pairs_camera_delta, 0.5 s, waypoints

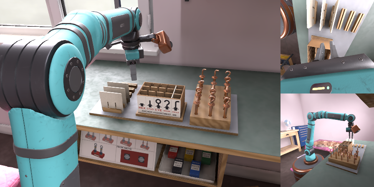R -27 -70 1003, 7 85 52, -13 -51 85, 18. Base. Camera 613, -6 -85 -53

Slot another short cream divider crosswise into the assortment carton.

position x=-70 y=-1 z=+37 rotation rx=+1.6 ry=+21.2 rz=+13.7 | base forward=+0 left=+0 turn_left=+0.0
